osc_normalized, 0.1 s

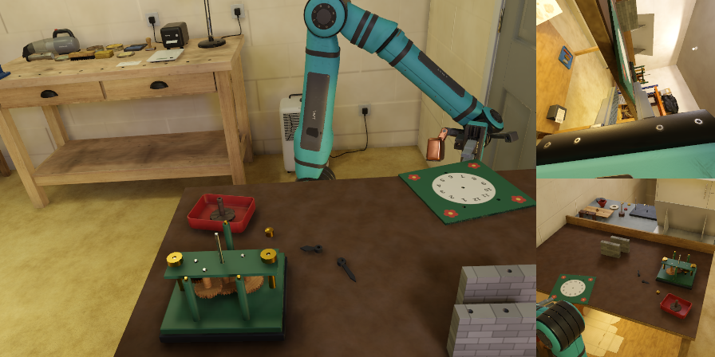R 333 421 902, 93 -38 0, 0 0 100, 24. Base. Camera 1335 164 1453, -83 -21 -51, -19 98 -10

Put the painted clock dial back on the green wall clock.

[0.028, -0.007, 0.000, 0.000, 0.000, 0.000, 0.56, 0.000, 0.000, 0.000]
